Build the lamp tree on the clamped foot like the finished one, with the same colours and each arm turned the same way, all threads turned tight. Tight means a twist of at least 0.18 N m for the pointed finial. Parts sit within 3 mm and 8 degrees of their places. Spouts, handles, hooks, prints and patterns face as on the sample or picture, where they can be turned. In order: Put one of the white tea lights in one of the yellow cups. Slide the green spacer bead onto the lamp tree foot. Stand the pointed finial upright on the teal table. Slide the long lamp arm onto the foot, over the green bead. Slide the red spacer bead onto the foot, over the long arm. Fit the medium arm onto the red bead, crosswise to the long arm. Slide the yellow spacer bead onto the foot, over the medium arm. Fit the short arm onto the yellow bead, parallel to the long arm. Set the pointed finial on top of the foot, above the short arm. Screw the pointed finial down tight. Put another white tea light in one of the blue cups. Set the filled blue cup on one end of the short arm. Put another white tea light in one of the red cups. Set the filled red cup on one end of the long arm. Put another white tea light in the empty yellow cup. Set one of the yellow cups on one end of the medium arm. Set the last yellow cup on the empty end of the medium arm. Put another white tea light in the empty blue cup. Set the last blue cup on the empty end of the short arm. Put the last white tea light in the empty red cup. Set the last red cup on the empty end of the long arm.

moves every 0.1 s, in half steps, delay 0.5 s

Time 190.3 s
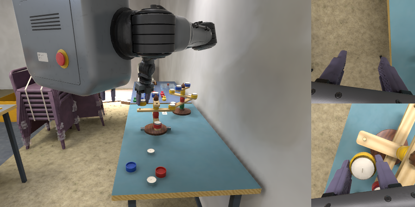C519 R480587500485597520582500557046e546495442 L423591528500600500596500471062e359491513

R491506514
R483514526501500498500
R481522527
R484526522
R492520512502500501500
R496514505
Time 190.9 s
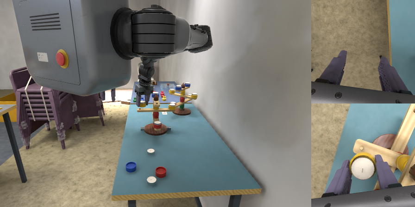C519 R479589503485597521583501556046e542497444 L423591528500600500596499471062e359491513

R500512500
R500512500
R501516498
R501518498
R500514500
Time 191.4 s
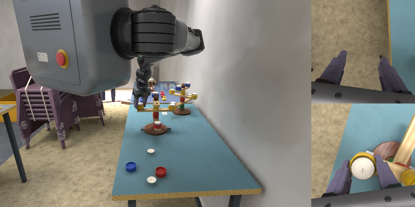C519 R475595509486597521583500556046e535501447 L423591528500600500596499471062e359491513

hold
hold
R501506498
R501500498
R501498498
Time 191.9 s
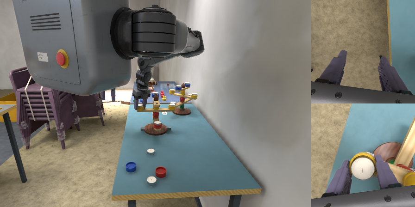C519 R475597509486597522583500556046e535502447 L423591528501600500596499471062e359491513

hold
hold
R500498500500500500516
hold
hold
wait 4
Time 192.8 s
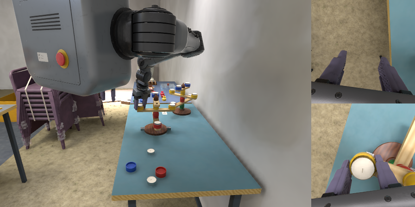C519 R475597509486597522583500556046e535502447 L423591528500600500596499471062e359491513

hold
R503484497 L509506484500500500491
R506464489 L522512463
R512452468498506499500 L541520440
R515446446498512499500 L552528424
R515446427500516500500e528482486 L555532415e565514521
R519452416500520500500e523494487 L556532413e574514520
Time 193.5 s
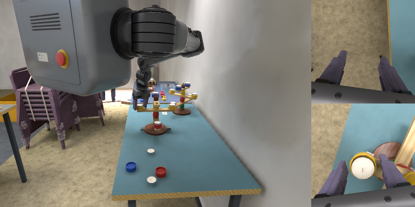C519 R475597509486597522583500556062e535502447 L423591528500600500596499471062e359491513

R533458416499522502500e555468459 L556532413
R552466418501524503500e563458447 L556530413
R570474428500526500500e563476443 L559528414
R580484435498526499500e566490433 L554532412
R587488451497524501500e564490426 L555530415
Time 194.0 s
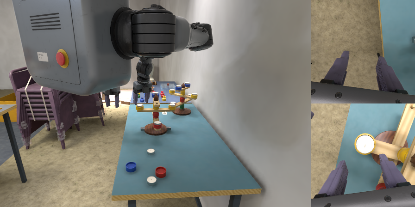C519 R478583498488597522587499549062e544496443 L434597511500600500596500471053e369494517

R596496456498524499500e559496422 L557532413
R598496462500522500500e557496413 L557528415
R599500467500522500500 L552528418
R599500467500522500500 L539522437
R598500469500522500500 L526514458
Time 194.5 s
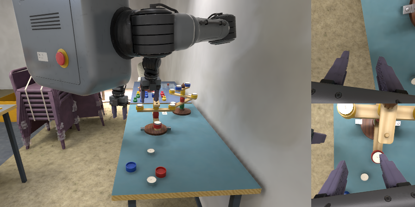C519 R493574477493597525596500527062e561489428 L450606487500600500596500471053e394502520

R596500470500522500500 L512508481
R591502471498520499500 L504502495
R570502479498516499500
R547500486500510500500
R523500493
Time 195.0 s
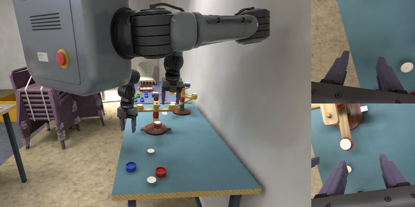C519 R521574467499597526600500506062e576489404 L464614465500600499596500471053e420512515

R507500498501502498500
hold
hold
B500500499
B497499492
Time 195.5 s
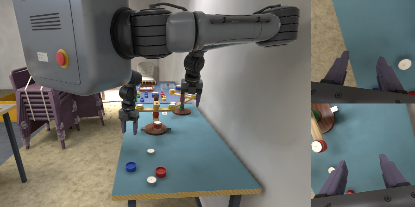C519 R542574460502597525599500489062e582490384 L466615462500600499596500471053e423514513

B492497478
B487495462
B483494448
B479494439
B477493434
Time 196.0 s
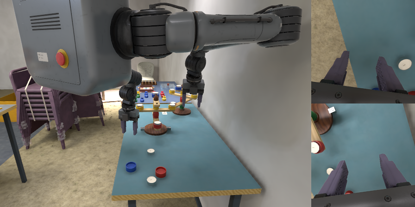C519 R543574459503597525599500488062e582491384 L466615462500600499596500471053e423514513

B477493433
B478493435
B480493442
B484495452
B489496465
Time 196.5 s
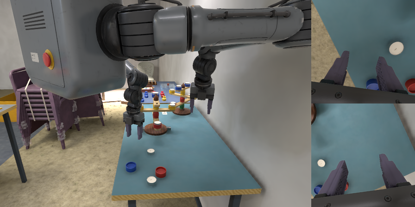C519 R550574435508597525596499473062e576490354 L474615450500600499590500456053e439514507

B494498481
hold
hold
hold
hold
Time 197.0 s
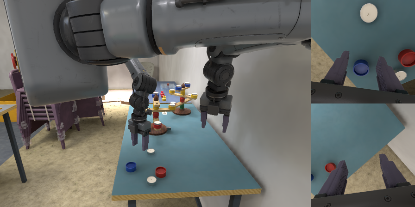C519 R553574396513597522587500451062e559491312 L482615428500600499577500437053e462514492

hold
hold
hold
L508504482
L517510459
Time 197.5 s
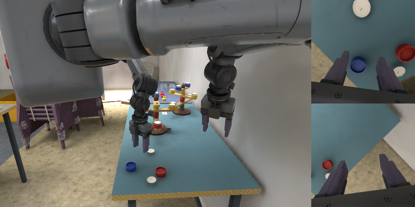C519 R552574392514597522586500448062e556491306 L483615426500600499575500434053e465514490

L530518434
L538522416
L540524408
L539522412
L530518432500498500500
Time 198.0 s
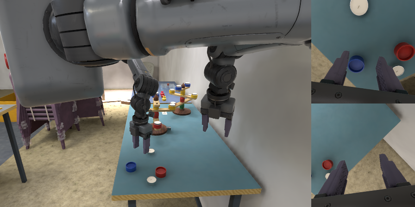C519 R552574392514597522586500448062e556490306 L484615423500600499575500434053e466514489

L519512454
L509506478
hold
hold
hold
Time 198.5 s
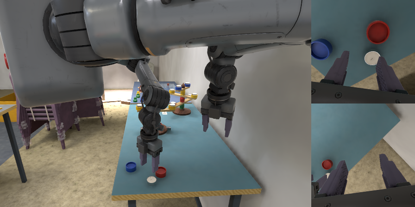C519 R552574391514597522586499448062e556490306 L494621400500600499575500434053e478522468

hold
L500516500
L500532500
L499538497e499514489
L499536497501502498480
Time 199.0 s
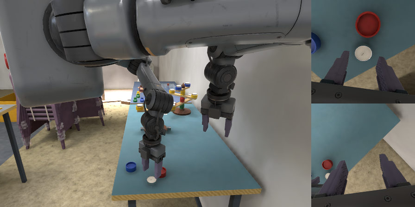C519 R552574391514597522586500448062e556490306 L496623396499600499576500435053e480524462

L501524498
L500512500
hold
hold
hold
